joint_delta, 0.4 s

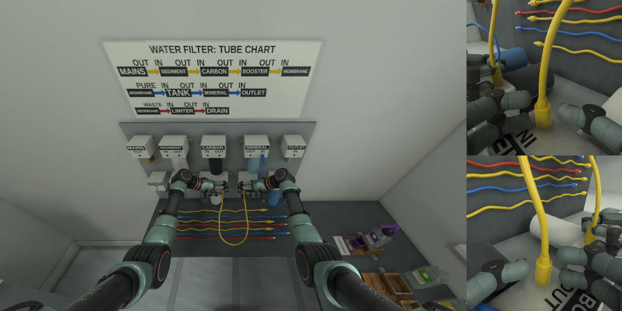R joints 30 -2 61 46 -79 -96, 618 -47 196, 18 73 -66, -13 68 72, 25, tips 0 -22 130, 12 19 131, -12 21 130. L joints 30 -2 61 46 -79 -94, 619 49 195, 19 -73 -66, 8 68 -73, 23, tips 0 21 130, 12 -20 131, -12 -19 130. Torso joints 891. Base. Head 0 41. Camera 140 0 861, 75 0 -66, 0 -100 0

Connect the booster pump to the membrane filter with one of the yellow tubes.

R445510605504461532499t500502499i500499500m500501500 L444510604503462531499t500499500i500500500m500501500 B500500500 E500501
